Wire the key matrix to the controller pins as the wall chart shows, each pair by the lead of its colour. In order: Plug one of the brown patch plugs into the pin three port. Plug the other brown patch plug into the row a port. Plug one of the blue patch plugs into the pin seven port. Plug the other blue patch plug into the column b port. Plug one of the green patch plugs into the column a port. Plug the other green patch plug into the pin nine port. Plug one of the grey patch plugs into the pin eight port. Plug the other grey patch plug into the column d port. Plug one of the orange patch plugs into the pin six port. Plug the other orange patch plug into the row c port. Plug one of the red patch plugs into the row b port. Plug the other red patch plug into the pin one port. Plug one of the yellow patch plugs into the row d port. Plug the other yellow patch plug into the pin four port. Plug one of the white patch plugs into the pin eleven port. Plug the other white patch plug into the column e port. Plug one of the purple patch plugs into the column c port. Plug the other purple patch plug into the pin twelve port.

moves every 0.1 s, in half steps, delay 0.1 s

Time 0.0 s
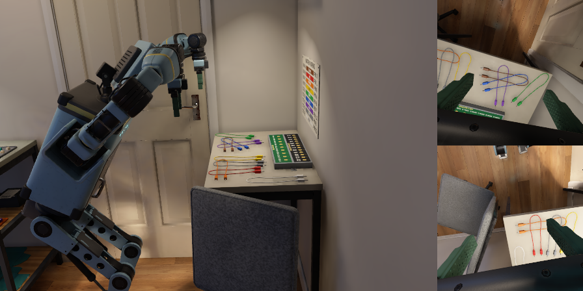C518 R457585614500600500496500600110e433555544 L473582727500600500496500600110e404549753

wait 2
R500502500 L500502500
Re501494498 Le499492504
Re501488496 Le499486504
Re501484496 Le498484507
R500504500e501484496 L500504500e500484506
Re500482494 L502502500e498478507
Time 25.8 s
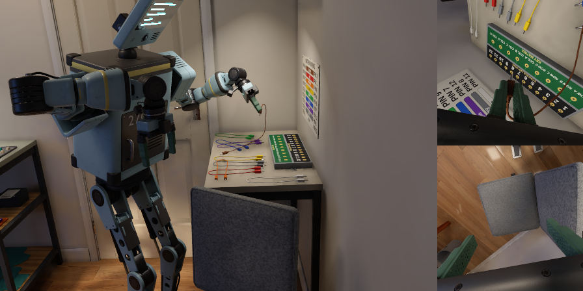C518 R451600528500600500552500586110e381541496 L545611701545574450507554584011e456602756

L603518534546514470500
L603526534545514474500e559446504
L599536533542512479500e558440502
L590552531531508484500
L581568525520504489500
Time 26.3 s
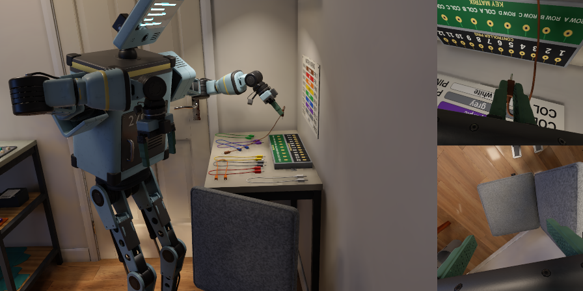C518 R451600528500600500552500586110e381541496 L572620711558577475527510596011e472589758

L558578518
L536578512
L518564506500500498500
L507544502
L502522500
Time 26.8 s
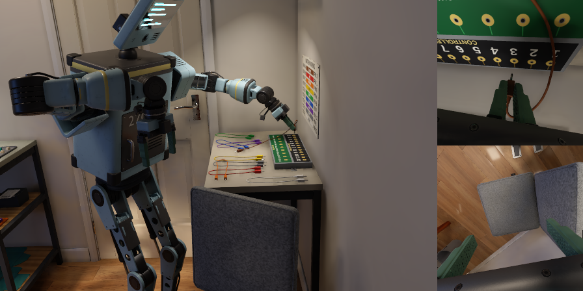C518 R452600528500600500552500585110e381541496 L585641715561577481530500595011e482581755

hold
hold
hold
L502504500
L503510497
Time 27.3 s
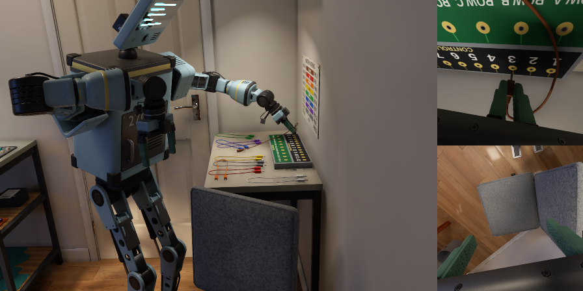C518 R451600528500600500552500586110e381541496 L585644715562576481530500595011e483581755

L504512499e511492495
L502512500e506490499
L500510500e502496500
L498514500
L502508500
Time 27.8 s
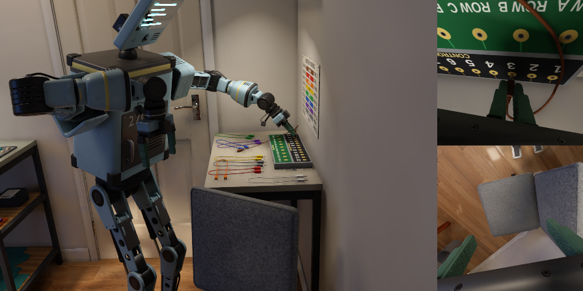C518 R451600528500600500552500586110e381541496 L586647715561576481530500595011e485579754

L500512500
hold
hold
hold
L500516502
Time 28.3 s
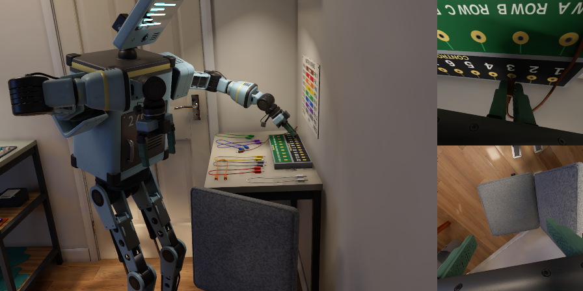C518 R451600528500600500552500586110e381541496 L586648715562576481530500595011e485580754

L500524502500500502500
L500526502501498504500
L501530504
L501538504501500506500
L501542504504500507500
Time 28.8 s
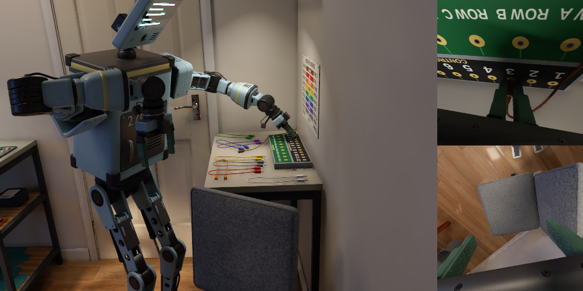C518 R451600528500600500552500586110e381541496 L586650715561577481529500596011e485581753

hold
hold
L500528506501500504500
L501518504
L500506502500500502500
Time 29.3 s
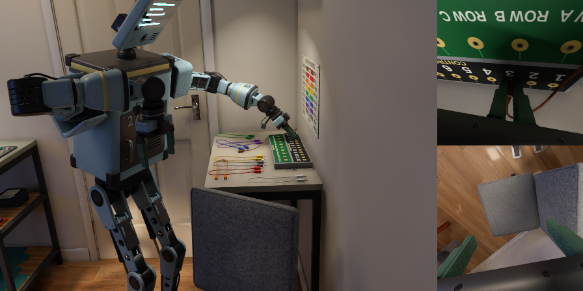C518 R451600528500600500552500585110e381541496 L586650715561577481530500595011e486581753

L500498502500500500500
L502496500500500498500e500490502
hold
L502496500
hold
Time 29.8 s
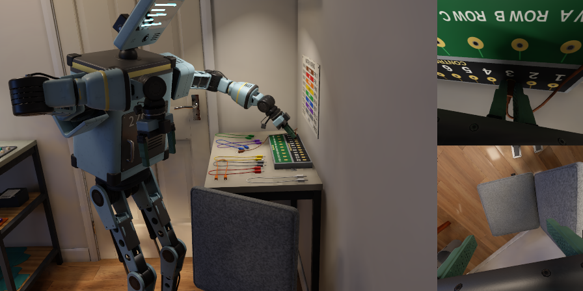C518 R451600528500600500552500585110e381541496 L586650715561577481530500595011e486579753

L500500500500500500500
hold
hold
hold
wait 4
L500500500500500500511
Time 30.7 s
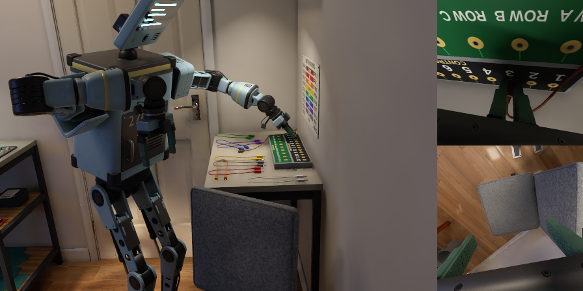C518 R451600528500600500552500585110e381541496 L586650715561577481530501595011e486579753

hold
hold
hold
hold
L494492501e495500503
L486476501e477500514
